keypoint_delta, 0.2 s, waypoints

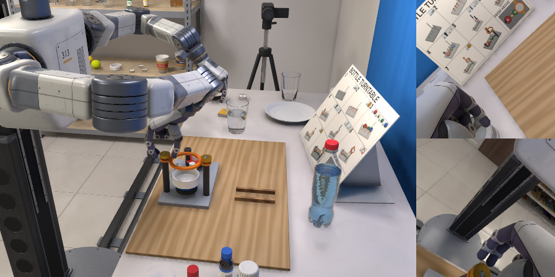R -116 544 959, 0 100 0, -98 0 20, 35, tips 15 22 124, 24 72 125, 6 71 126, -10 40 66, -21 39 59. L 24 537 1322, 0 100 0, -96 0 28, 14, tips 15 -26 124, 15 -68 126, 6 -43 74, -9 -40 66, -21 -39 59. Camera 689, 0 46 89, 100 0 0

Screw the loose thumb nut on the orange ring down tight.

R499500500493500501511500499t500504500i500495500m500494500r500500500l500500500 L500500500496500502504500499t500499500i500500500m500500499r500500500l500500500
